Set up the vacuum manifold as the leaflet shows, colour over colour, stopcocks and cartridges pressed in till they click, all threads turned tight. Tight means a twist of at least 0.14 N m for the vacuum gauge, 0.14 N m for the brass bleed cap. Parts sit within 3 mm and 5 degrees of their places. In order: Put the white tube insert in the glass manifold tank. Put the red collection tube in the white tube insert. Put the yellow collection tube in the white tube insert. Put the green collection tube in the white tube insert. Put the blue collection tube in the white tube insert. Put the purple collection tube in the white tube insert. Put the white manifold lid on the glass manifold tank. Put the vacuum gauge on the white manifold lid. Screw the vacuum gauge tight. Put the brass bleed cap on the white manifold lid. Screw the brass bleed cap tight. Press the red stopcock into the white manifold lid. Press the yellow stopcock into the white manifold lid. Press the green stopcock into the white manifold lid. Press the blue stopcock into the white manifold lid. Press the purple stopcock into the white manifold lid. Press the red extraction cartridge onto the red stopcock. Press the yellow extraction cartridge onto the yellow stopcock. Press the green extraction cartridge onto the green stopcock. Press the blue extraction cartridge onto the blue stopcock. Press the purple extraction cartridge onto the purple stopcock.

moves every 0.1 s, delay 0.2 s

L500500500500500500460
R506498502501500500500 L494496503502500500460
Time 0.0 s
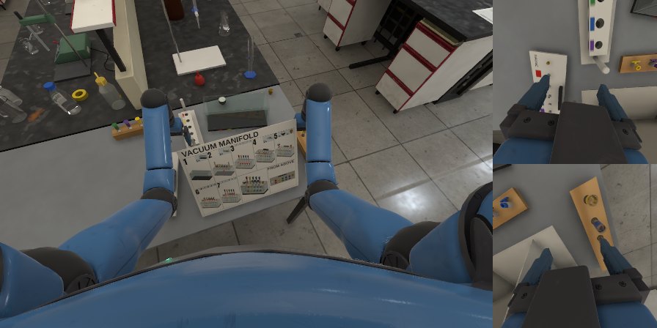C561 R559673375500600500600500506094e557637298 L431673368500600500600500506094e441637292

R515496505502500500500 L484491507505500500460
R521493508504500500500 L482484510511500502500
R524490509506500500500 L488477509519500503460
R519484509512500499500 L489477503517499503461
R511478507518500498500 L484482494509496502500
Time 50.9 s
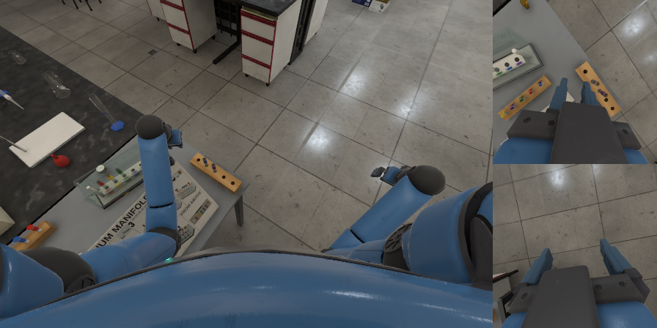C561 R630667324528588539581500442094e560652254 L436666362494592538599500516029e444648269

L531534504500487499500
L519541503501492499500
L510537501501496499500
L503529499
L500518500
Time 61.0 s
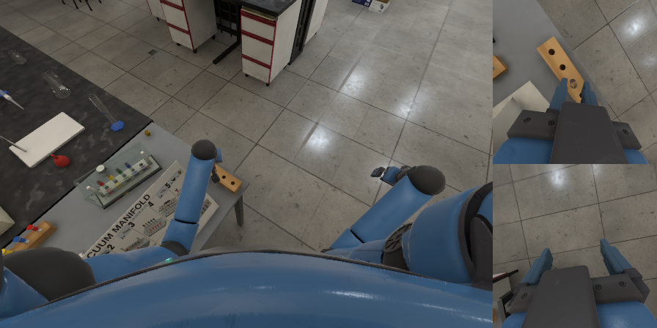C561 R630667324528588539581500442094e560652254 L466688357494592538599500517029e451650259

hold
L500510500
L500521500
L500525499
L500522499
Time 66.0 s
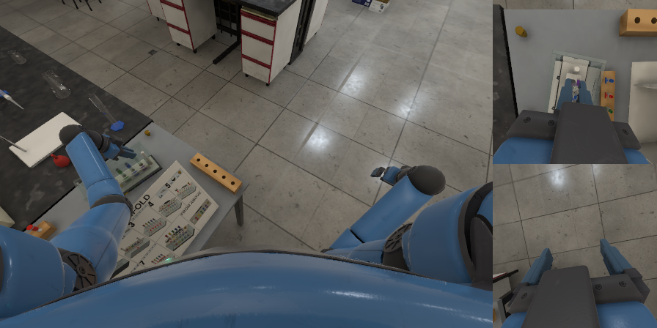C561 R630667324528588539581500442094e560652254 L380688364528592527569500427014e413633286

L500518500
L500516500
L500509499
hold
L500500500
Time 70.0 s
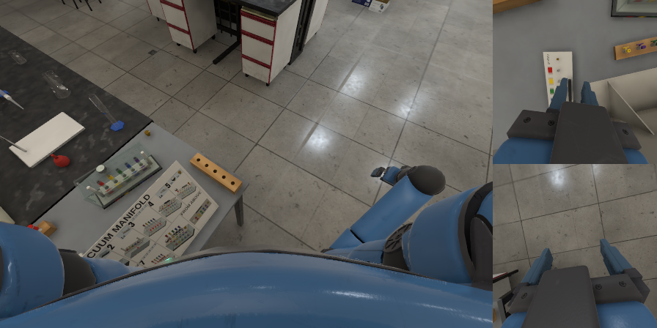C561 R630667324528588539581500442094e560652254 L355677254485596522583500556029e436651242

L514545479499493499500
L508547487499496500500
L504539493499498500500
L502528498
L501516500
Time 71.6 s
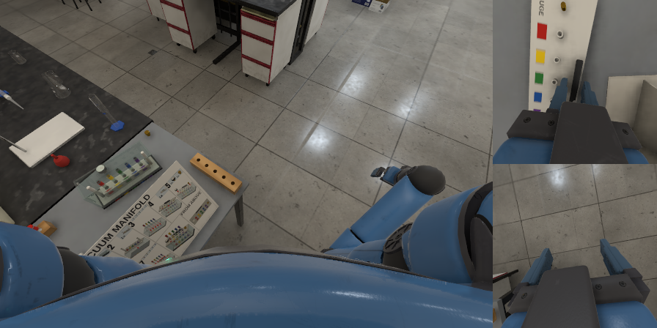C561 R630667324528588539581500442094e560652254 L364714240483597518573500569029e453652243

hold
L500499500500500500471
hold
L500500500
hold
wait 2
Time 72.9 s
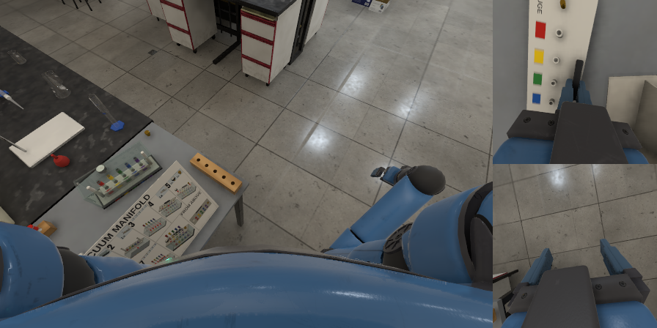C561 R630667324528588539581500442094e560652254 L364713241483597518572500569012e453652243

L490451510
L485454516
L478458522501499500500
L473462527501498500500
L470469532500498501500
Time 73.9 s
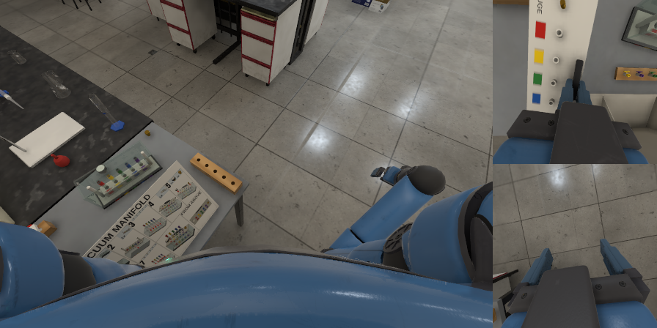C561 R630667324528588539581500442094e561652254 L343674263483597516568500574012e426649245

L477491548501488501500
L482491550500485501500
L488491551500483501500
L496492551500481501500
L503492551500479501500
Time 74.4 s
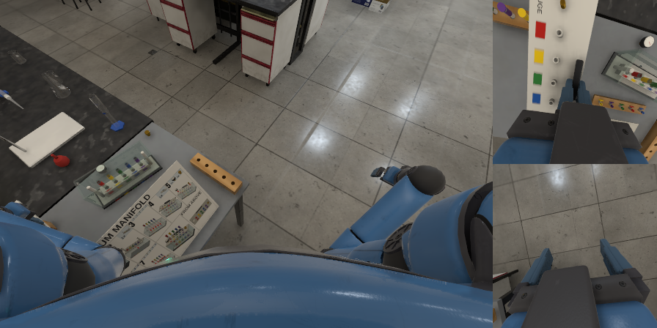C561 R630667324528588539581500442094e561652254 L329670289479597512549500587012e411643256

L509491550500478501500
L514491548500477501500
L518493545500477501500
L521494542500478500500
L524495540500478500500
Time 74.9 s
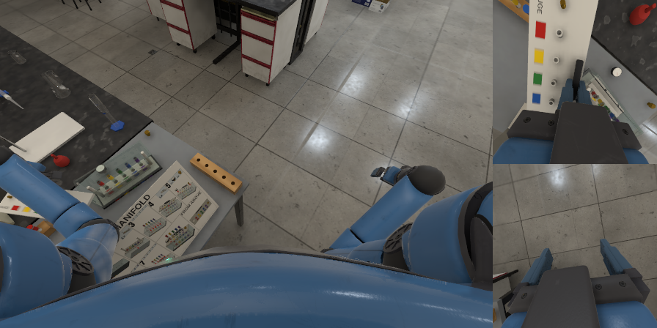C561 R630667324528588539581500442094e561652254 L331666318475597502509500600012e407636272

L525497538500477500500
L526499536500477500500
L527502535500477500500
L527506534500477500500
L525511530500479500500
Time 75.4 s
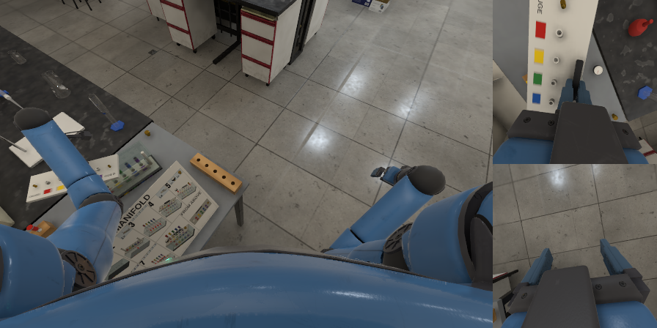C561 R630667324528588539581500442094e561652254 L344665340477597491464500593012e408630287

L522517525500482500500
L515521517500487500500
L508522508500494500500
L503518502
L501509500
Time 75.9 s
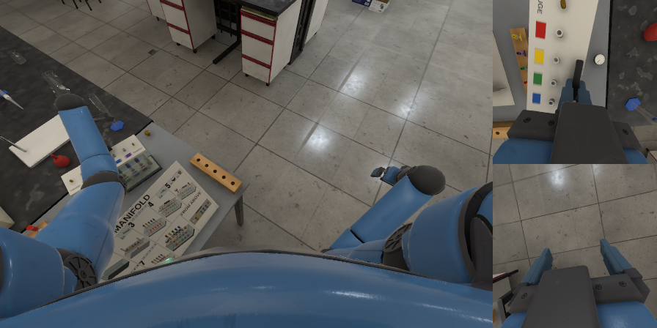C561 R630667324528588539581500442094e560652253 L356672355481597483434500575012e411622298

L500501499500500500500
hold
hold
hold
hold
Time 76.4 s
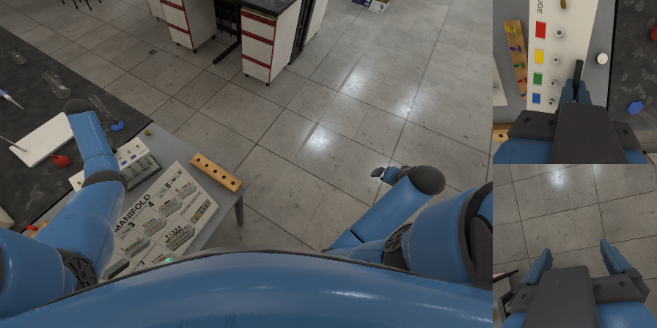C561 R630667324528588539581500442094e561652254 L357679356481597483431499573012e411622299

L499500498497500498500
L499501496494500496500
L499501498494500497500
L500502501495500498500
L501501503
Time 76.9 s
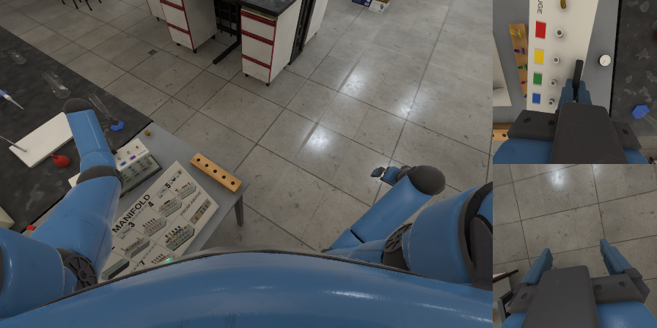C561 R630667324528588539581500442094e561652254 L357680355485596478431506573012e410619301

L501498504499500499500
L501498503
L500498501500500500500
L500500500502500501500
L501501499504500502500
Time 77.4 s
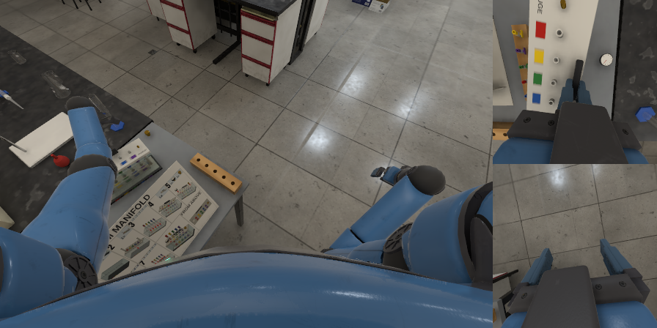C561 R630667324528588539581500442094e560652254 L357681357486596475432509572012e407613305

L501502499505500502500
L501502498504500502500
L501502498503500501500
L501501498
L501501498500500500500
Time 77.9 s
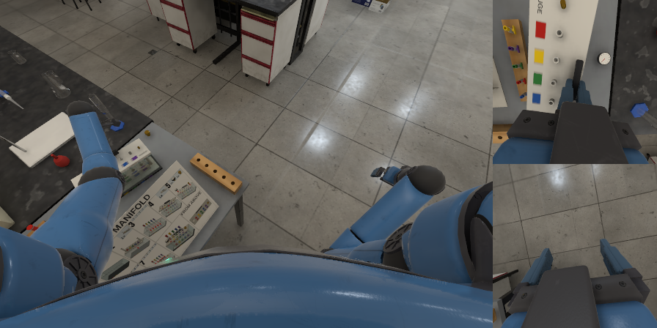C561 R630667324528588539581500442094e561652254 L357683356483597482432501573012e410620300

hold
hold
L500499500
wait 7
L500498500500500500517
L500500500
hold
hold
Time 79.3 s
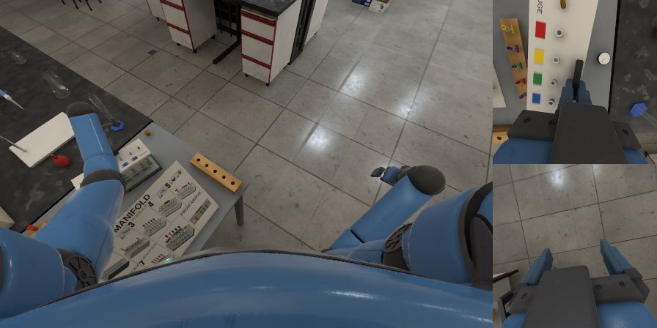C561 R630667324528588539581500442094e560652254 L357683356482597483432500573012e411622299

hold
hold
hold
hold
L500499499
L500491499
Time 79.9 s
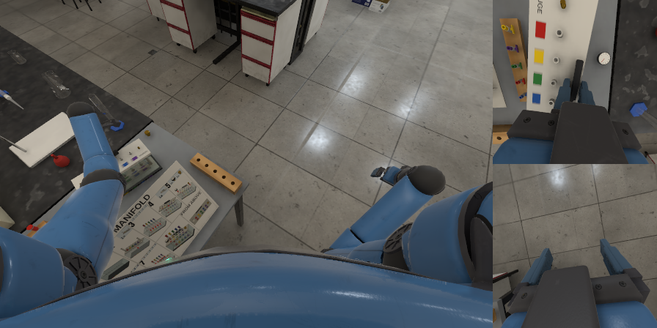C561 R630667324528588539581500442094e560652254 L357683356482597483432500573027e411621299

L500480499
L504473500500502500500
L511473502500506500500
L524477508500514500500
L539481513499524501500
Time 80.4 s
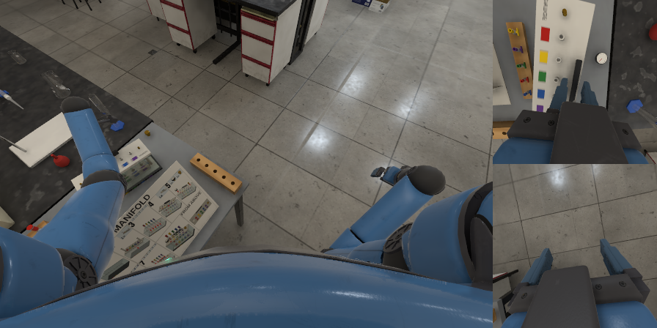C561 R630667324528588539581500442094e560652254 L358675356482597483433500574029e411622299

L550486517499530501500
L555491518499532501500
L556494519499533500500
L557496519500534500500
L556497519500534500500
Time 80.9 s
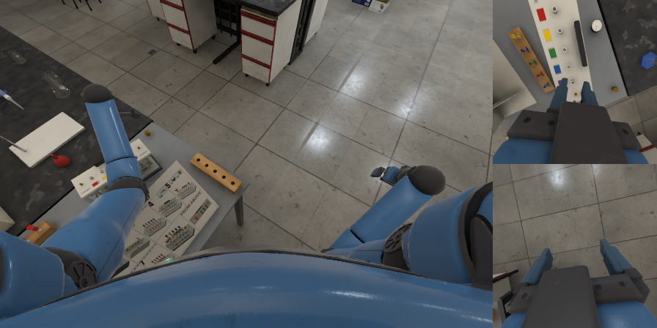C561 R630667324528588539581500442094e560652254 L379666364475596493472500596029e424630297

L557498519500534501500
L557499520500533501500
L558501519500533500500
L556504519501532500500
L553509517501531500500
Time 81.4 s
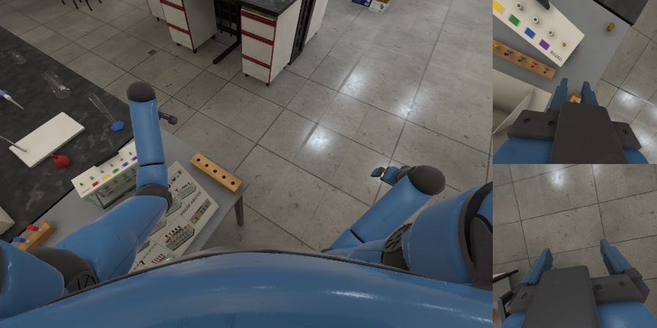C561 R630667324528588539581500442094e560652254 L412664375474596510537500593029e439635294

L540514512500524500500
L523517507500514500500
L510513504500506499500
hold
L500500500
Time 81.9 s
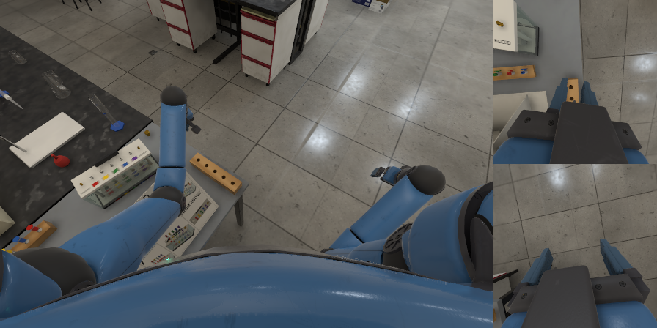C561 R630667324528588539581500442094e560652254 L436670382481596521576501564029e447636293

hold
hold
B500499501
L500500500 B501496504
B503491508
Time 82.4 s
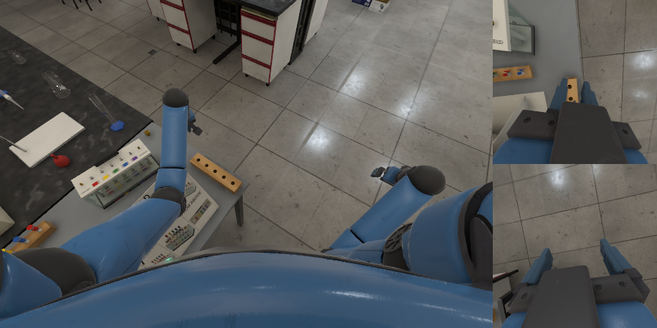C561 R630667324528588539581500442094e560652254 L437671383482596522577500563029e447636293

B505486512
B506482516
B507479520
B508475524
B510470528
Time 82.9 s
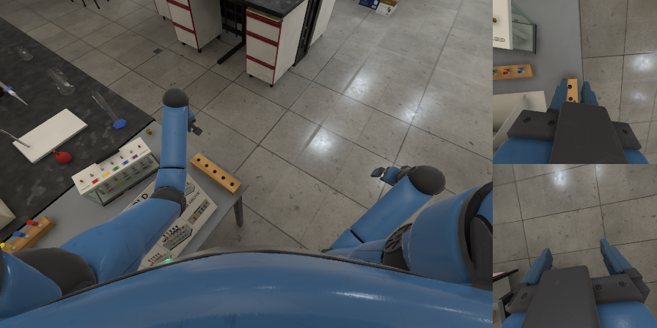C561 R630667324528588539581500442094e561652254 L437672383483596522577500563029e448637293

B512466532
B513463536
B514460539
B516456542
B517453544
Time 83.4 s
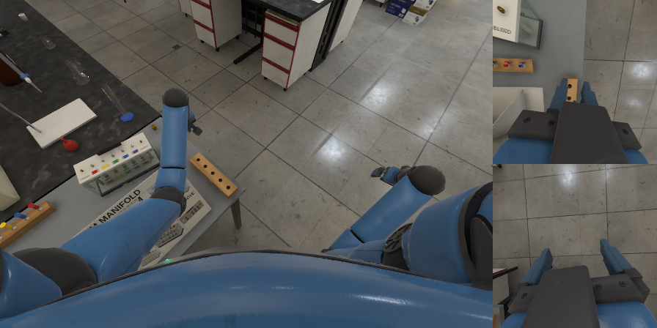C561 R630667324528588539581500442094e561652254 L437671383483596522577500563029e448637293

B518449547
B519447550
B520445553
B521442556
B522440557
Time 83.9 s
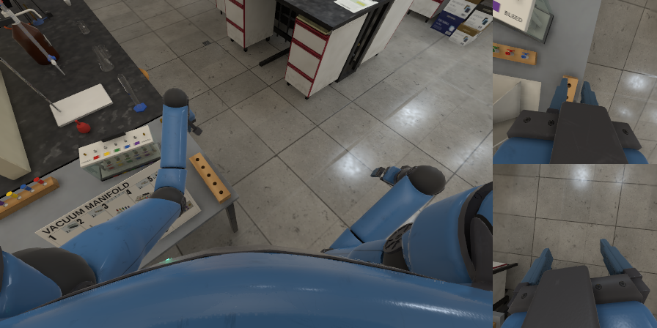C561 R630667324528588539581500442094e560652254 L437671383483596522577500563029e447637293

B523438559
B524436561
B525435563
B525434564
B525433564
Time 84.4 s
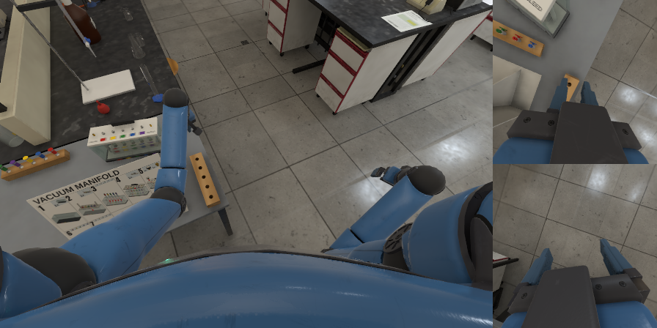C561 R630667324528588539581500442094e563652257 L437671383483596522577500563029e449637293

B526432565
B526432565
B525432565
B526432565
B526432565
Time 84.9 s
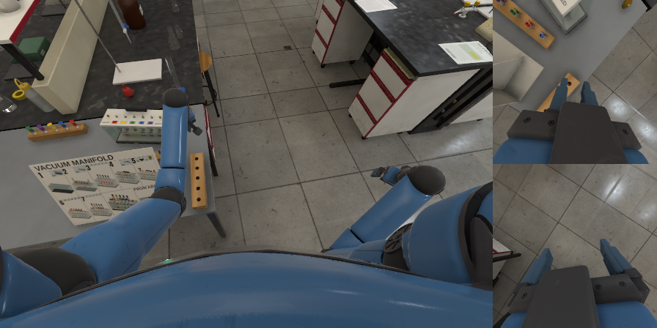C561 R630667324528588539581500442094e560652254 L437671383482596522577500563029e447637293

B525432564
B525434563
B525435562
B524436561
B522438559
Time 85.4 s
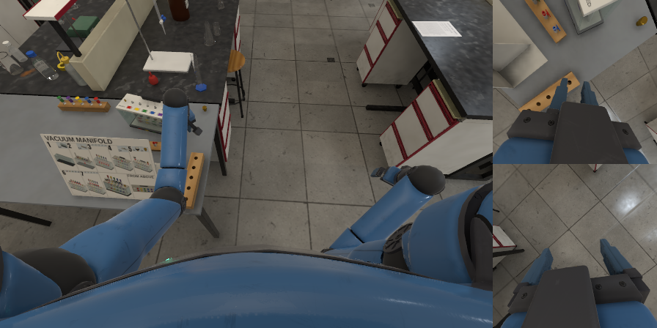C561 R630667324528588539581500442094e563652257 L437671383482596522577500563029e449637293

B522440558
B522442556
B521444553
B519447550
B518450548
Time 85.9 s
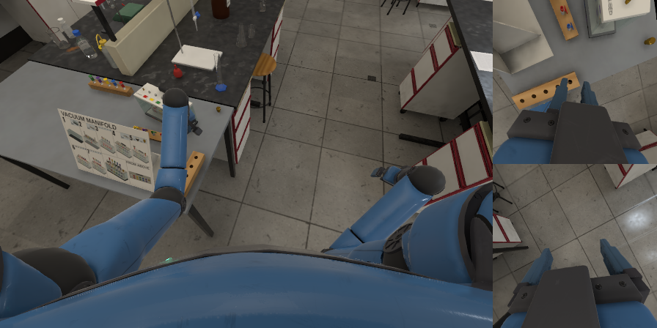C561 R630667324528588539581500442094e563652257 L437671383482596522577500563029e449637293

B517453545
B515456542
B514459539
B513463535
B512467532
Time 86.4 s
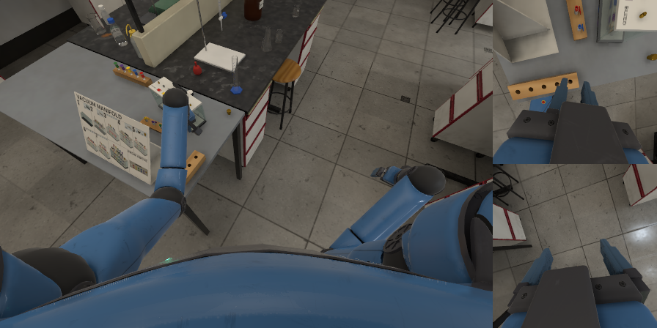C561 R630667324528588539581500442094e560652254 L437671383482596522577500563029e447636293

B510471528
B508474524
B507478521
B506482517
B504487512
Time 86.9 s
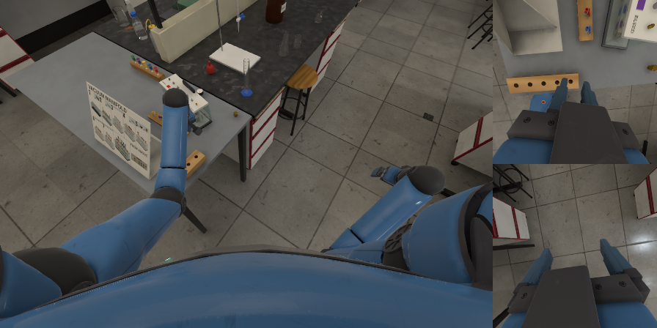C561 R630667324528588539581500442094e560652253 L437672383482596522577500563029e447636292

B502491508
B501495505
hold
hold
hold
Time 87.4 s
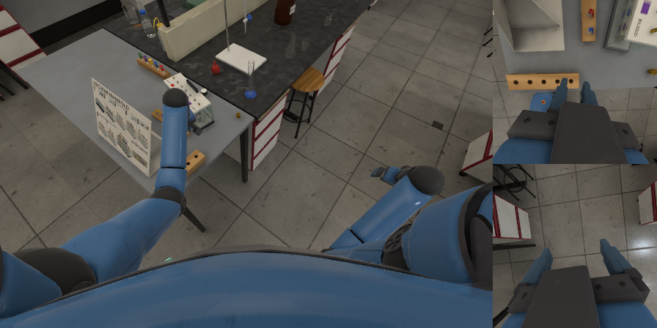C561 R629667324528588539581500442094e560652253 L437671383482596522577500563029e447636293

hold
hold
hold
B501500500
B504499501
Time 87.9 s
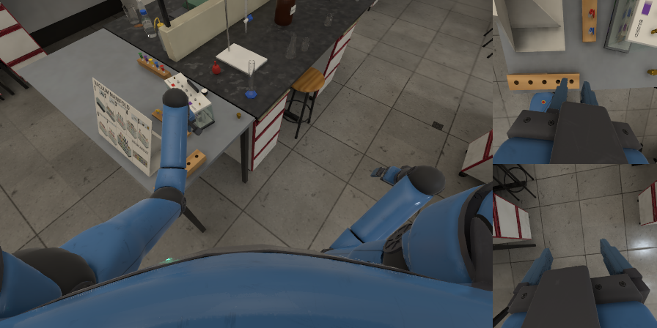C561 R630667324528588539581500442094e560652254 L437671383483596522577500563029e447636293

B507498502
B510498502
B512498502
B515497503
B518496504
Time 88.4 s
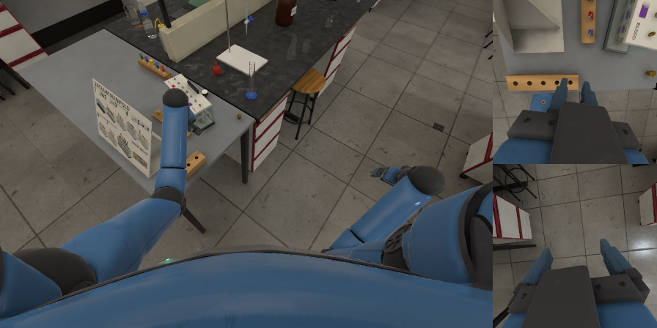C561 R630667324528588539581500442094e560652254 L437671383482596522577500563029e447637294

B520495504
B522495505
B524495505
B527494506
B529494506
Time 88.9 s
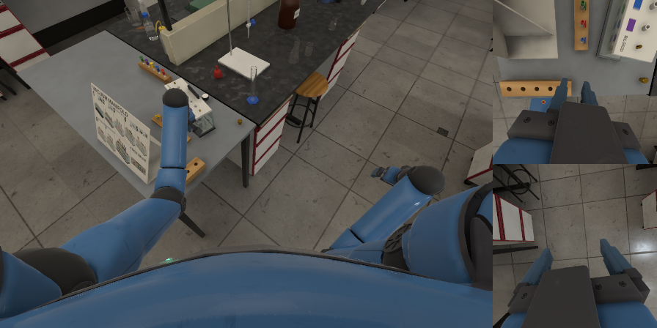C561 R630667324528588539581500442094e561652255 L437671383483596522577500563029e447637294

B530494506
B532493507
B534492507
B534492507
B535493508
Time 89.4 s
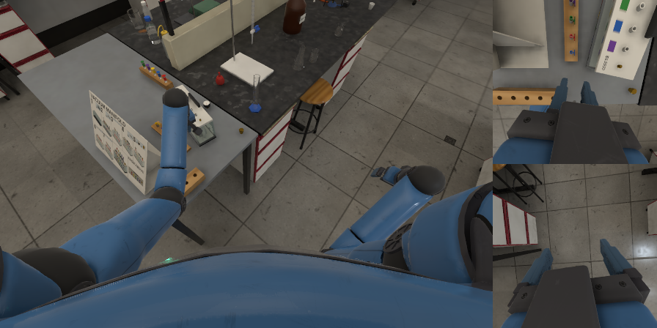C561 R630667324528588539581500442094e560652254 L437671383482596522577500563029e447636293

B536493508
B537492507
B538492508
B538492508
B538492508
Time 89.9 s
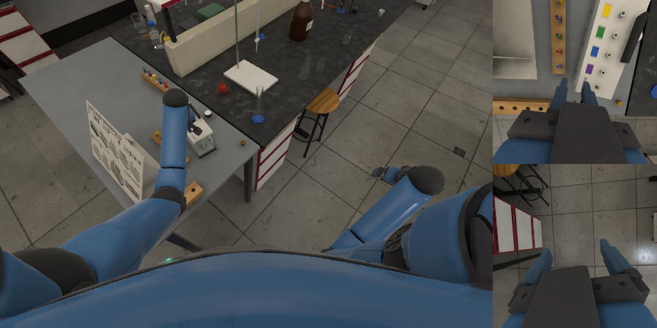C561 R630667324528588539581500442094e560652254 L437671383482596522577500563029e447636293

B537492508
B537492508
B536492508
B535492507
B534492507
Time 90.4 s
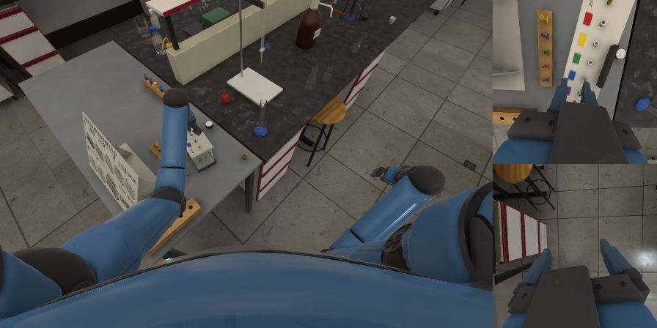C561 R630667324528588539581500442094e560652256 L437672383482596522577500563029e447636295

B533493507
B532493507
B530494506
B529494506
B527494506
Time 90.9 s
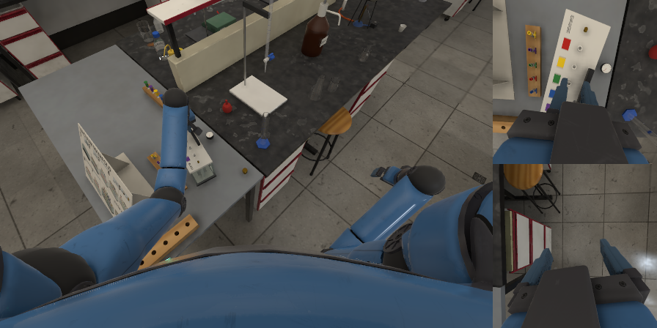C561 R630667324528588539581500442094e560652255 L437671383482596522577500563029e447636294

B524494505
B522495504
B520496504
B517497504
B514497503
